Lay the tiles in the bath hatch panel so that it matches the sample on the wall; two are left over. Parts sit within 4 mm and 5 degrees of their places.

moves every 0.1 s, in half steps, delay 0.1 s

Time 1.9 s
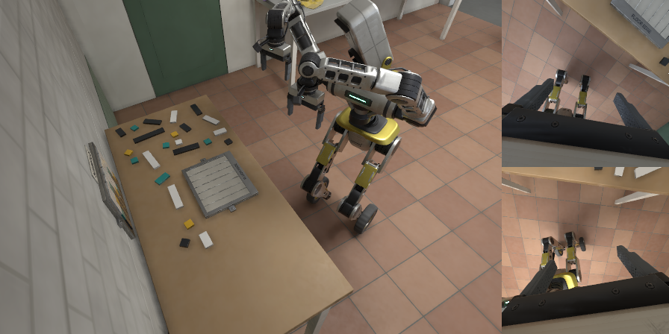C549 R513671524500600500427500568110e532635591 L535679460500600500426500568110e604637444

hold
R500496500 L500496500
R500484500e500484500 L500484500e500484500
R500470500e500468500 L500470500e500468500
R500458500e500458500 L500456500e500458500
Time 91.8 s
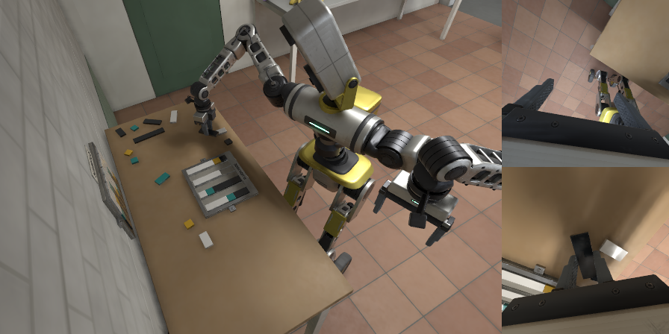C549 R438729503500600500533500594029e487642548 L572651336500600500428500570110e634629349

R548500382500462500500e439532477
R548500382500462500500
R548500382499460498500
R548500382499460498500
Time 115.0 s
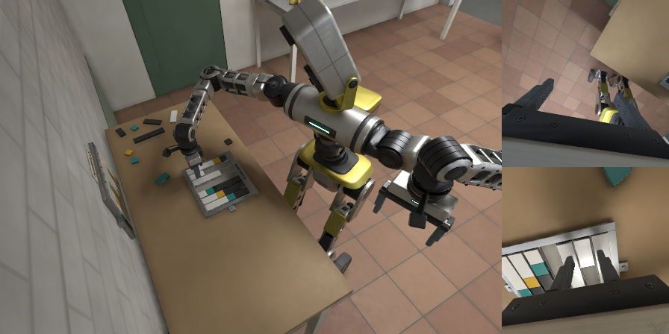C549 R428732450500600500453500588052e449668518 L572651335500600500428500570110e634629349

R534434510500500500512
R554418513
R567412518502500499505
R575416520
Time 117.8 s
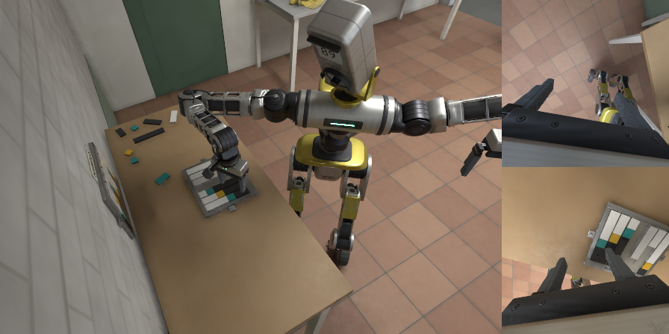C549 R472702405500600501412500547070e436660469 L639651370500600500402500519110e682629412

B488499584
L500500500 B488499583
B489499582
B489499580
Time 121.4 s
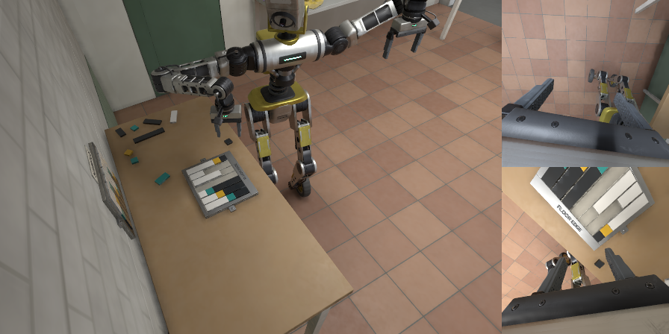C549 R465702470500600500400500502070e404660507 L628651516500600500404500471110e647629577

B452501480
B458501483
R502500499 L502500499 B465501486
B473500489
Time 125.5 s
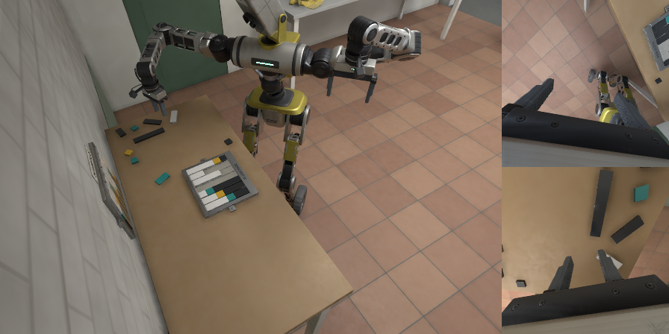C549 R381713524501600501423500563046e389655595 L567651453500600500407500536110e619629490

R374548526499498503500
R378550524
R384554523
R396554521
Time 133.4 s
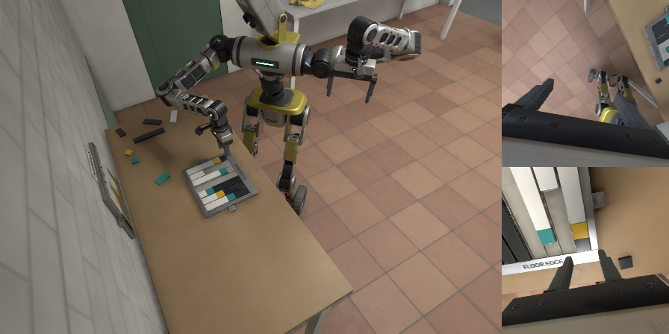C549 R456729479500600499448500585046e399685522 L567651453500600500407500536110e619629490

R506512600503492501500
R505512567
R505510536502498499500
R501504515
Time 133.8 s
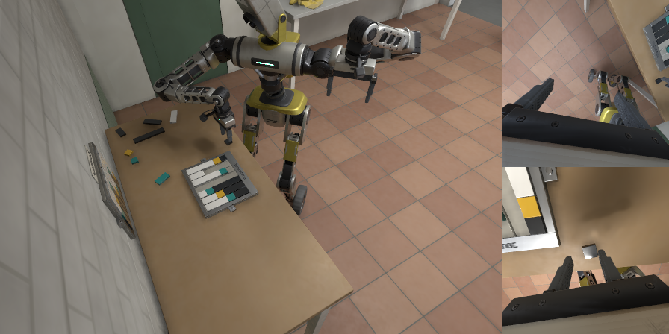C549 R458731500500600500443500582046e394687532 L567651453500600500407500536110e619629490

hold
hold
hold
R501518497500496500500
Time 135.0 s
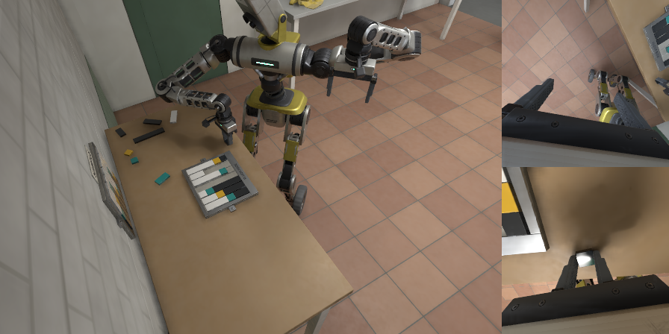C549 R458740501500600500442500581029e395691535 L567651453500600500407500536110e619629490

R500500500
hold
R500500500500500500490
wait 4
R500488500
R501474497
R502460486
R504452469500502500500
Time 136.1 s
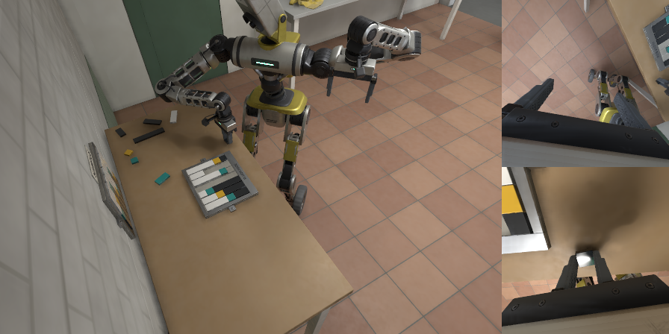C549 R458738501500600500442500581029e394690535 L567651453500600500407500536110e619629490

R507460438501506502500e517478449
R510476410500508500500
R511492389500510500500
R514502381500510500500
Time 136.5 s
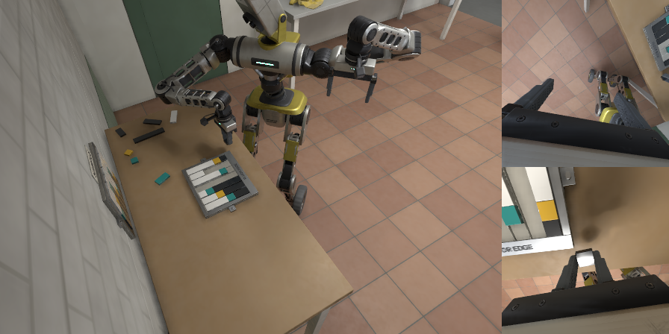C549 R459730491500600501444499583029e398686525 L567651453500600500407500536110e619629490

R514512385498510501500
R511518398497510499500
R507520425497508499500
R505518453
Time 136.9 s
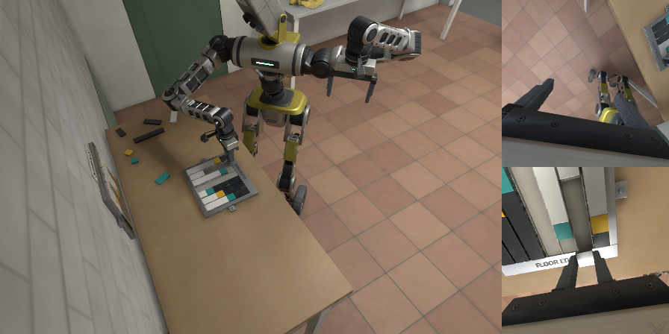C549 R462732465500600502451499587029e409686512 L567651453500600500407500536110e619629490

R503512479
hold
hold
R498500501
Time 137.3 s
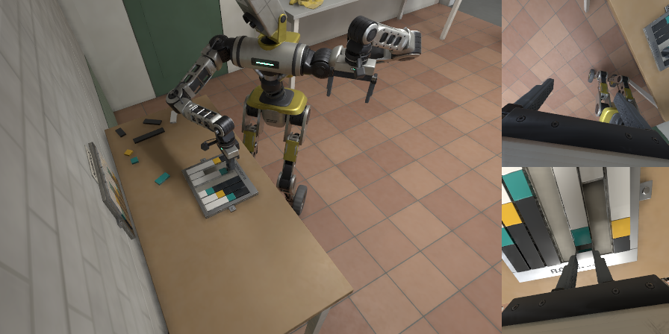C549 R463734458500600500453500588029e412686509 L567651453500600500407500536110e619629490

hold
R497506499500502500500
R495510498
R492510497
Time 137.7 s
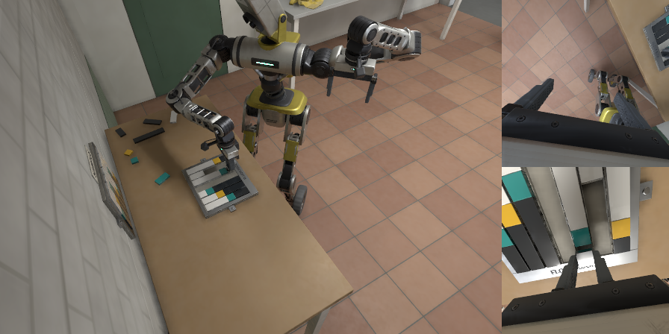C549 R462735458500600500453500588029e412687510 L567651453500600500407500536110e619629490

R491510496
R494512496
R497514499
R500510500
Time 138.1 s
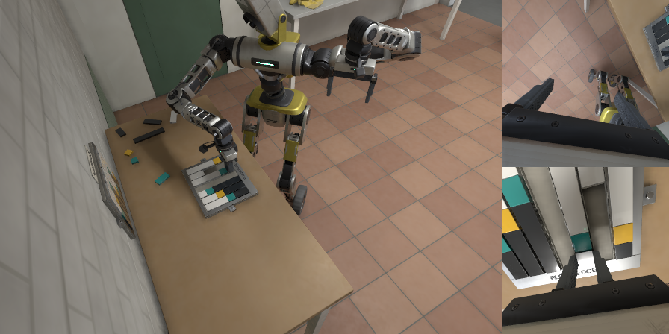C549 R461737458500600500453500588029e412687510 L567651453500600500407500536110e619629490

R500504500
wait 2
R500502500500500500510
R500502500500500500509
hold
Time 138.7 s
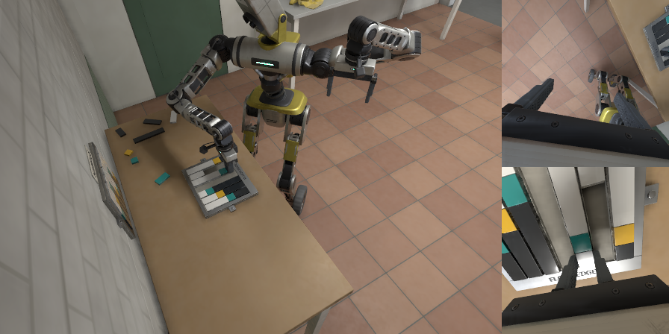C549 R461738458500600500453500588031e412688510 L567651453500600500407500536110e619629490

hold
R500492500
R500480500
R493470504500504500508e490480498
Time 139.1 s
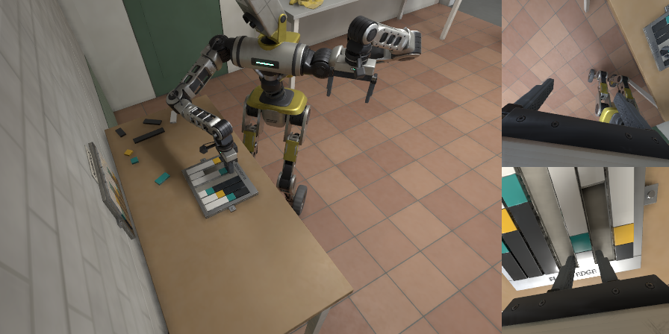C549 R461737458500600500453500588038e412688510 L567651453500600500407500536110e619629490

R479464511500508500500
R454468523500514500500
R421478538500522500500
R397488550500528500500
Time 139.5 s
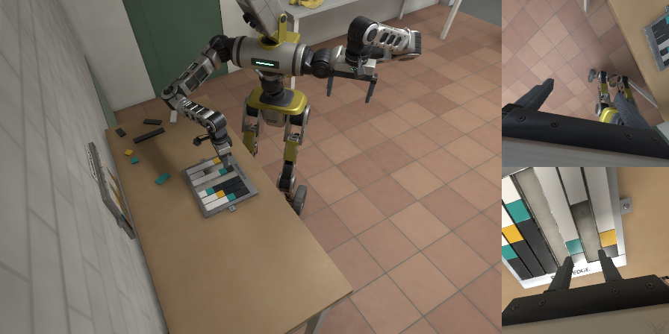C549 R454730461500600500461500592046e407684513 L567651453500600500407500536110e619629490

R384494559501532502500
R379496561501534502500
R377498562502536499500e441476606
R376500560502536499500
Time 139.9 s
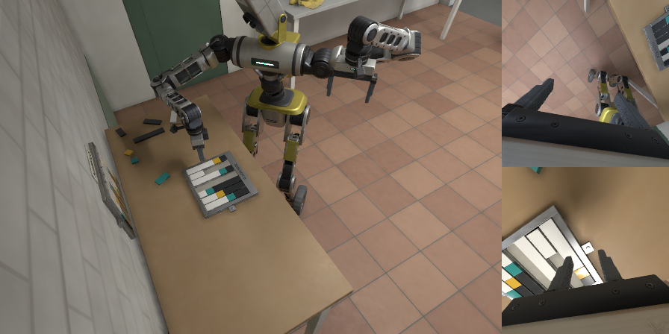C549 R429729474500600500484500599046e393683532 L567651453500600500407500536110e619629490

R376502560501536502500
R379500561501536502500
R379500561500534500500
R376500560500534500500
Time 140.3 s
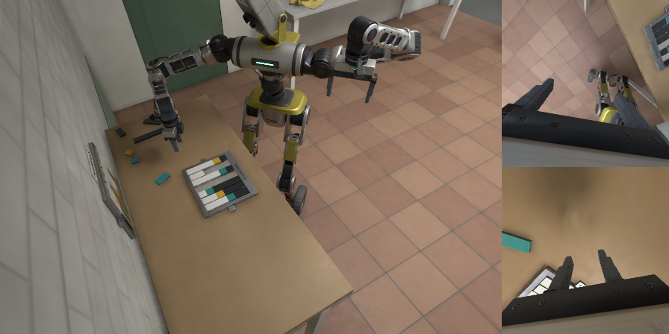C549 R402729487500600500511500599046e384677554 L567651453500600500407500536110e619629490

R376500560500536500500
R376500560501536502500
R376498560501534502500
R377500562500534500500
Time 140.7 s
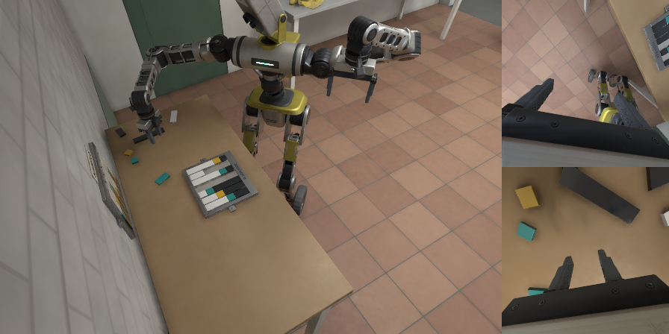C549 R375729501500600500537500593046e383670571 L567651453500600500407500536110e619629490

R377500562500536500500
R377502562501536502500
R378502560501536502500
R381506558501534502500
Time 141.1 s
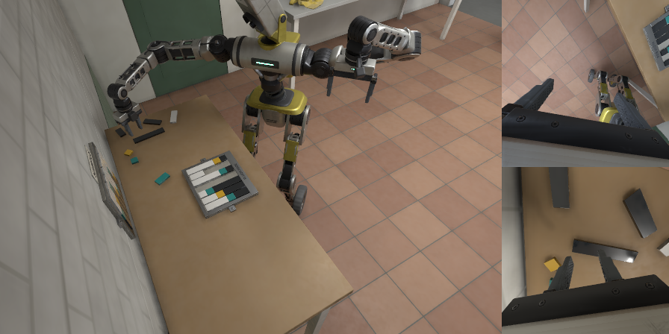C549 R349729514500600501560499580046e383667577 L567651453500600500407500536110e619629490

R390510553499530503500e494506470
R412512542499524503500
R442510527501516502500
R469510514500510500500
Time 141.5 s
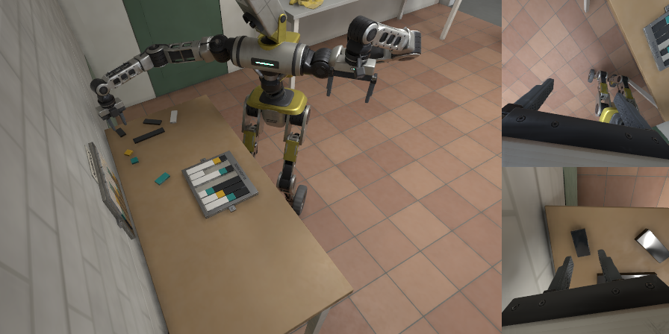C549 R327731525500600500575500566046e383669572 L567651453500600500407500536110e619629490

hold
R497500499501500502500
hold
hold
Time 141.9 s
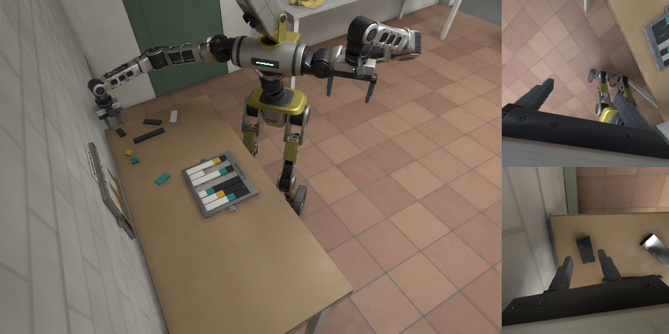C549 R325732526500600500577500564046e383670568 L567651453500600500407500536110e619629490

R502518499500496500500
R502536499500494500500
R502540499500494500500
R502534499
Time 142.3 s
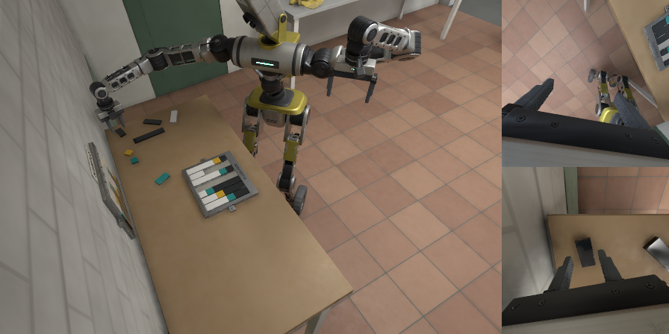C549 R325736526500600500575500566046e383671568 L567651453500600500407500536110e619629490

R500520500
R500510500500500500477
hold
hold
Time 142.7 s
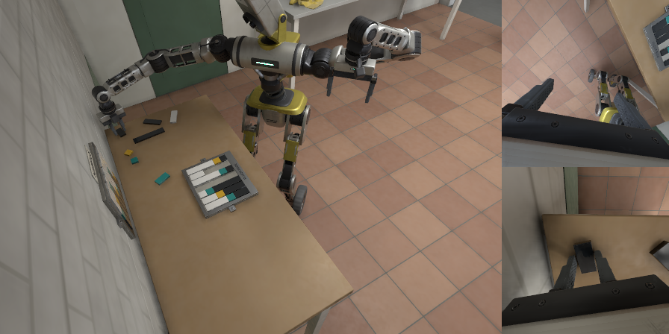C549 R325740526500600500575500567029e383673567 L567651453500600500407500536110e619629490

hold
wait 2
R500488500500500500490
R502474499
R512458494500496500500
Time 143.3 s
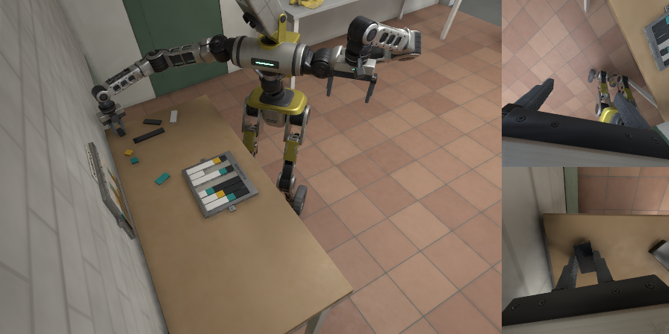C549 R325740526500600500575500567029e383673567 L567651453500600500407500536110e619629490

R529452483500492500500
R558460468500484500500
R582474454500478500500
R602488444499472498500
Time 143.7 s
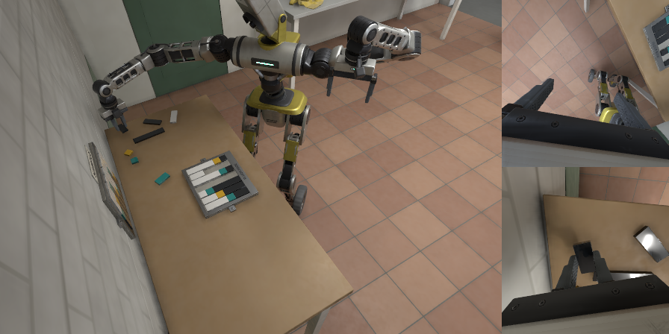C549 R334730521499600500568500573029e383669573 L567651453500600500407500536110e619629490

R610496438499470498500
R613498436501468497500
R615500435501468497500
R615502435499468498500
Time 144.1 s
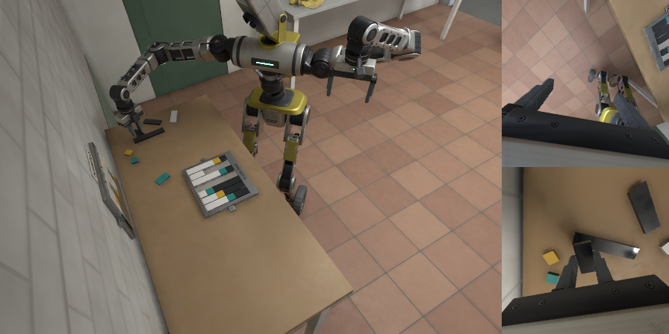C549 R358729508500600500550500586029e383668575 L567651453500600500407500536110e619629490

R613502436500468500500e497512463
R613500436500468500500
R613498436499468498500
R613500436499470498500
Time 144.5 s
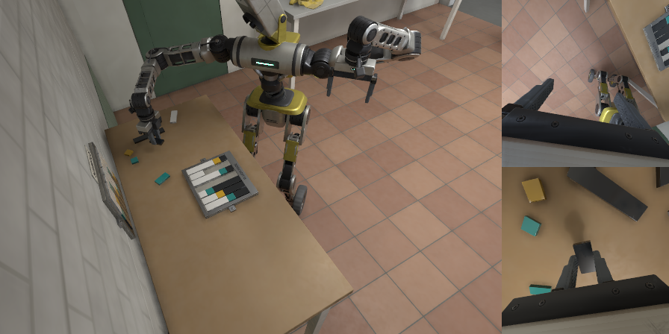C549 R382729494499600500528500596029e383671567 L567651453500600500407500536110e619629490

R612500437500470500500
R612500437500468500500
R613500436499468498500
R613500436499468498500e531522406
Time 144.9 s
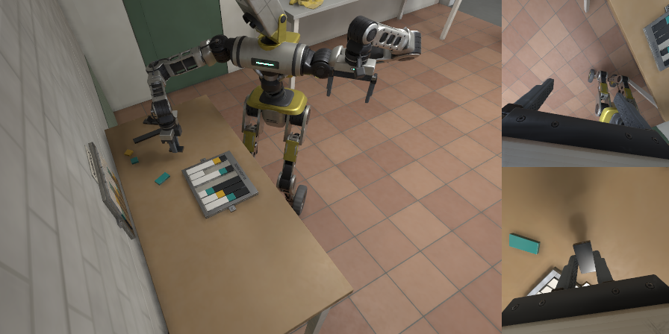C549 R406729480500600500505500600029e385677551 L567651453500600500407500536110e619629490

R612500437500468500500e538514402
R613500436500470500500
R614502438500470500500
R612504437499468498500
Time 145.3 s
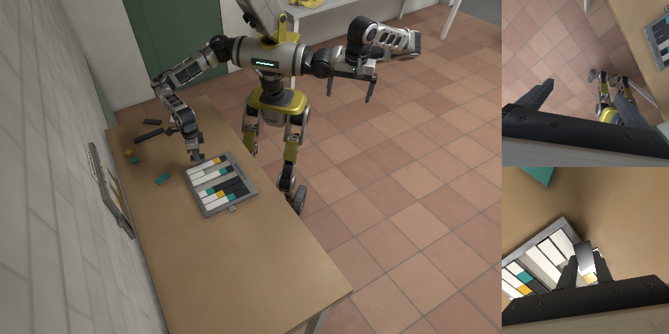C549 R431729466500600501482499598029e393681530 L567651453500600500407500536110e619629490

R610508438499468498500
R605514442500470500500
R595518448498474501500e572500434
R568518461497482499500
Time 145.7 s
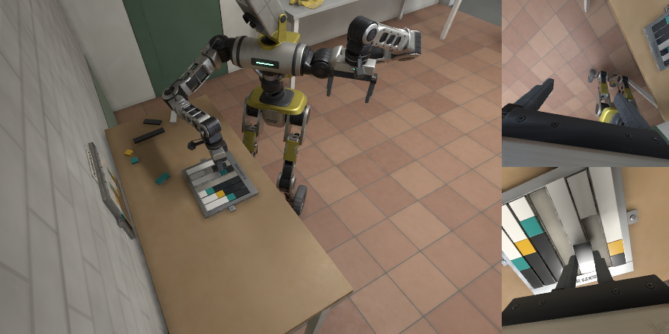C549 R454731453500600501460499592029e409684512 L567651453500600500407500536110e619629490

R540514477497488499500
R518510491
hold
hold
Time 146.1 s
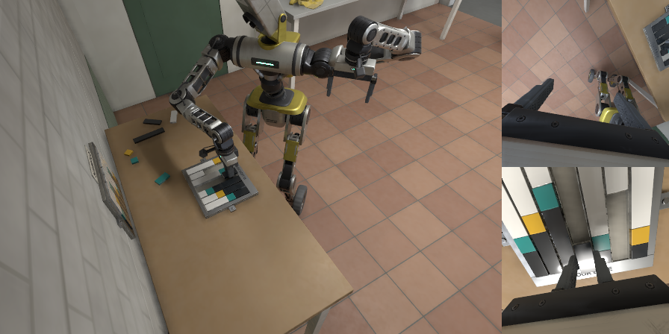C549 R462734449500600500453500588029e417684505 L567651453500600500407500536110e619629490

hold
R497508499
R496516497502500499500
R496516497
R499510498
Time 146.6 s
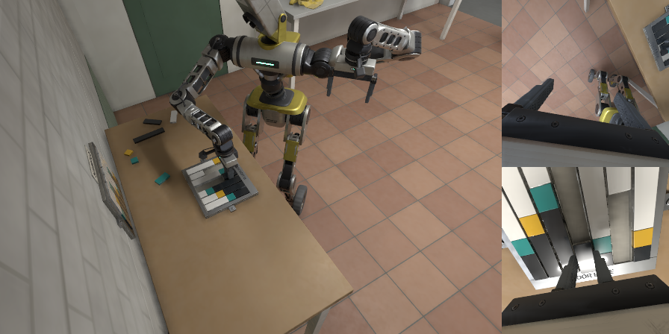C549 R461736448500600501453500588029e417685505 L567651453500600500407500536110e619629490

hold
hold
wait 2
R500500500500500500510
R500500500500500500509
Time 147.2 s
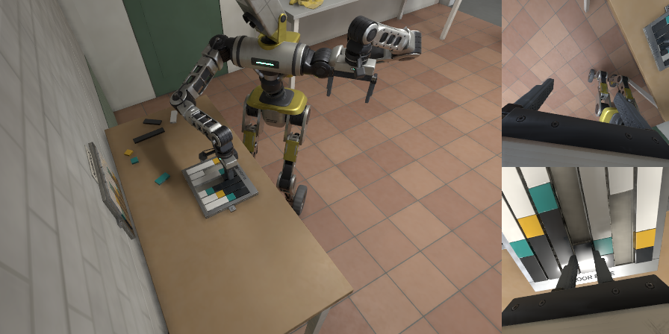C549 R461737448500600500453500588029e417685505 L567651453500600500407500536110e619629490

hold
hold
R500494500
R500482500
R493472504500500500508
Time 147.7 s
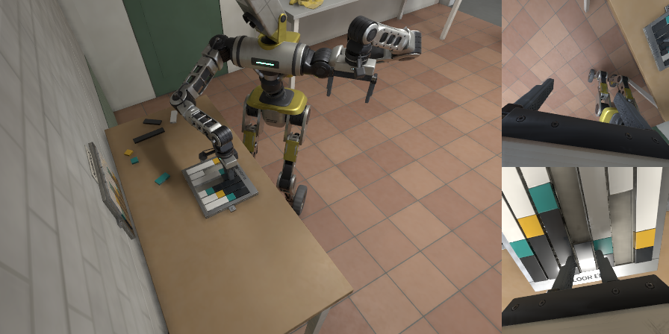C549 R461737448500600500453500588038e417685505 L567651453500600500407500536110e619629490

R478468509500498500500
R448472517500492500500
R416482529500484500500
R390490540500480500500e424484563
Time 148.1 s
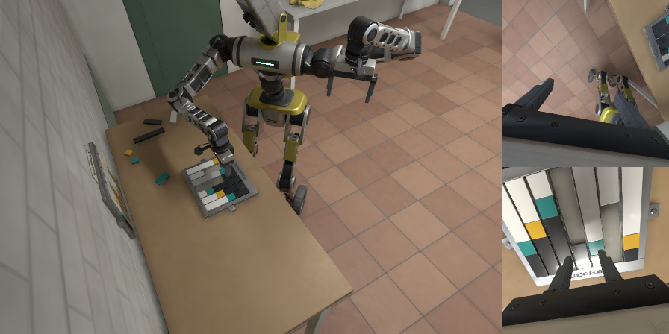C549 R456730450500600500451500587046e413683508 L567651453500600500407500536110e619629490

R377494544500478500500
R371496545500478500500
R369500546502478499500
R367502547500478500500
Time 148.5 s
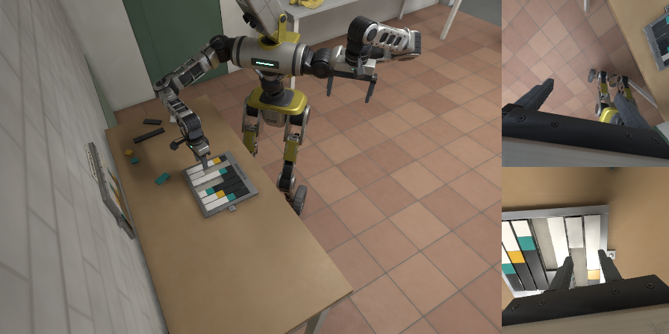C549 R434729458500600500439500579046e397680523 L567651453500600500407500536110e619629490

R367500547500476500500
R367500547501476502500e465476573
R369500546501476502500
R370500548500476500500
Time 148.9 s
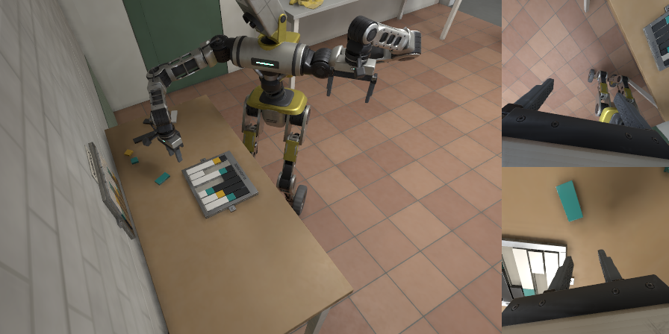C549 R402729470500600500425500566046e387676540 L567651453500600500407500536110e619629490

R367500547500478500500
R367502547501478502500
R369504546501476502500
R373508546501476502500
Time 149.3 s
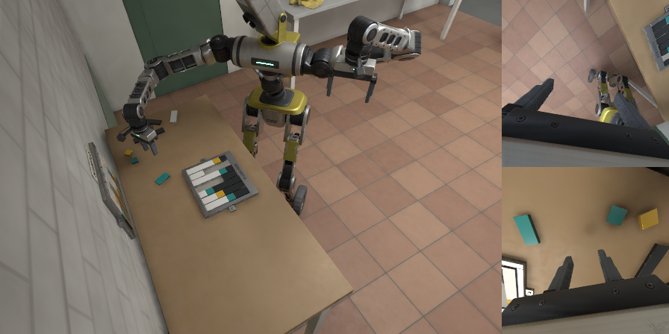C549 R373729480501600500415500553046e384673551 L567651453500600500407500536110e619629490

R382510542498478501500
R404510533498482501500
R437510521501488502500
R467508510
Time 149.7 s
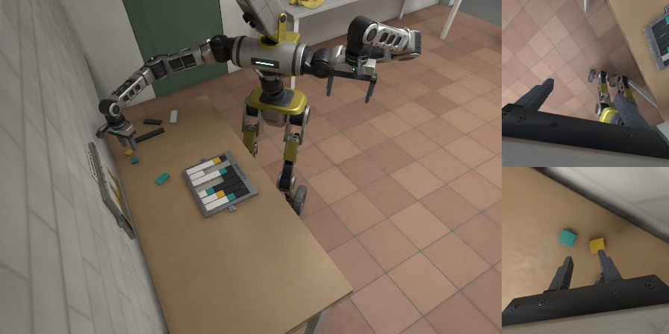C549 R351731489501600500408501540046e384673552 L567651453500600500407500536110e619629490

R488504504
hold
hold
R501518497498498501500e498496501
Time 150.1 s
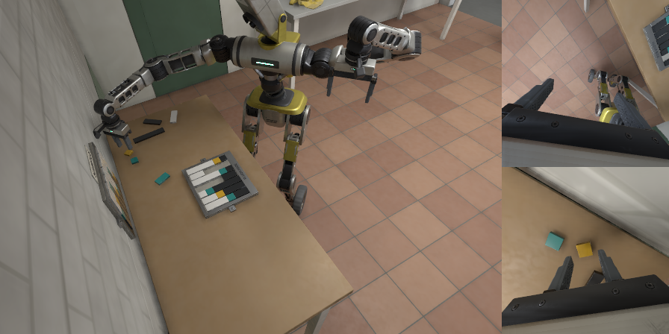C549 R344732491500600501407500537046e384673550 L567651453500600500407500536110e619629490

R503536496e501506497
R501538497
R501532497
R501520497
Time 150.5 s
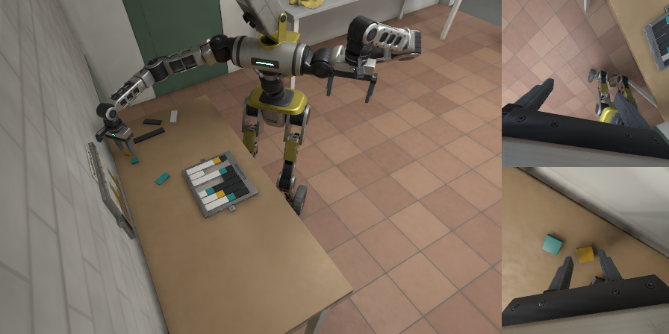C549 R344738490500600500407500536046e385674550 L567651453500600500407500536110e619629490

R502510499500500500477
hold
hold
hold
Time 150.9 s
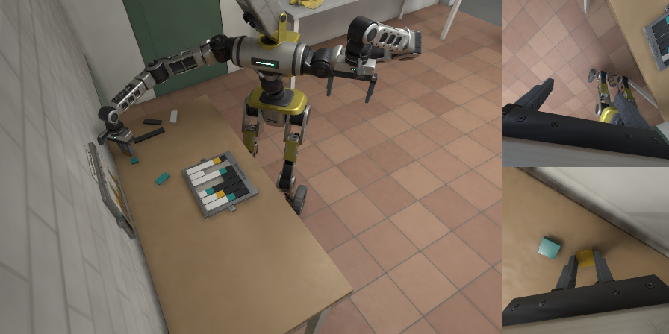C549 R345741490500600500407500536029e385675549 L567651453500600500407500536110e619629490

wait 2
R500486500500500500490
R502472499
R512460494500502500500
R530454485500506500500
